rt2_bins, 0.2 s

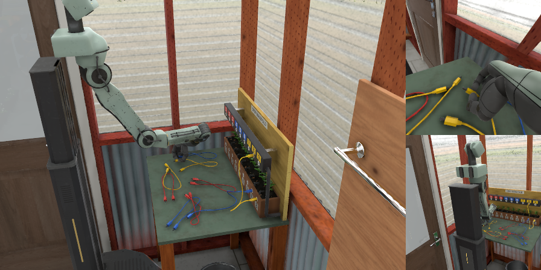R 439 222 23, -31 -15 -94, -46 89 1, 0, tips 22 41 129, 26 67 131, 8 54 79, -13 50 70. Base. Camera 235 -1622 1121, 17 88 -45, 98 -20 -2

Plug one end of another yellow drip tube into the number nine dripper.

0 130 126 132 124 128 124 254 128 128 128 128 127 128 128 128 127 128 128 127 128 128 128
